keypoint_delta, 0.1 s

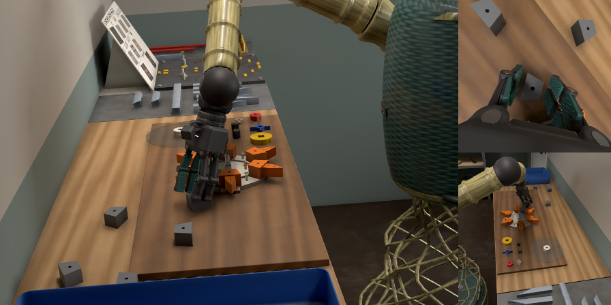R -117 642 1447, -30 93 -23, -60 0 80, 52. Camera 704, -2 36 93, 100 6 0

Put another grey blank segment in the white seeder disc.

R500500500476500532523500469
